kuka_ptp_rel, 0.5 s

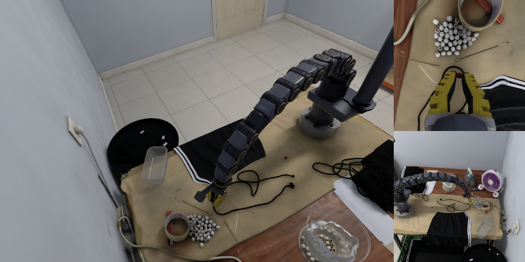R joints -11 26 -1 9 -3 16 3, 609 127 86, 29 2 -96, 21 -98 5, 5. Camera 740 438 802, -22 -64 -74, -89 43 -11

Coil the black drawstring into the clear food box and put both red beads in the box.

PTP_REL {A1 4.36, A2 -0.74, A3 4.22, A4 1.44, A5 -3.60, A6 -5.09, A7 0.49}
GRIP(0.3)
